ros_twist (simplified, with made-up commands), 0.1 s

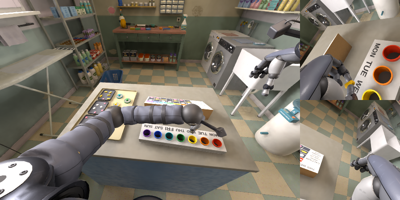R 568 -222 339, 0 0 -100, 100 0 0, 96, tips 15 -12 123, 21 106 124, 4 106 125, -13 107 122, -28 104 102. L 502 -76 67, 0 0 -100, -92 38 0, 0, tips 18 -35 106, 19 -56 107, 6 -44 65, -10 -42 58, -21 -41 52. Base. Head 20 42. Camera 129 28 554, 70 25 -67, 34 -94 0

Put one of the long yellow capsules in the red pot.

right_twist: {linear: {x: 0.000, y: 0.000, z: 0.000}, angular: {x: 0.00, y: 0.00, z: 0.00}}
right_gripper: {position: 0.096}
right_thumb: {thumb_x: 0.000, thumb_y: 0.000, thumb_z: 0.000}
right_index: {index_x: 0.000, index_y: 0.000, index_z: 0.000}
right_middle: {middle_x: 0.000, middle_y: 0.000, middle_z: 0.000}
right_ring: {ring_x: 0.000, ring_y: 0.000, ring_z: 0.000}
right_little: {little_x: 0.000, little_y: 0.000, little_z: 0.000}
left_twist: {linear: {x: 0.014, y: -0.241, z: -0.002}, angular: {x: 0.03, y: 0.02, z: -0.33}}
left_gripper: {position: 0.000}
left_thumb: {thumb_x: 0.000, thumb_y: 0.000, thumb_z: 0.000}
left_index: {index_x: 0.000, index_y: 0.000, index_z: 0.000}
left_middle: {middle_x: 0.000, middle_y: 0.000, middle_z: 0.000}
left_ring: {ring_x: 0.000, ring_y: 0.000, ring_z: 0.000}
left_little: {little_x: 0.000, little_y: 0.000, little_z: 0.000}
cmd_vel: {linear: {x: 0.000, y: 0.000}, angular: {z: 0.00}}
head: {pan: 0.00, tilt: 0.00}
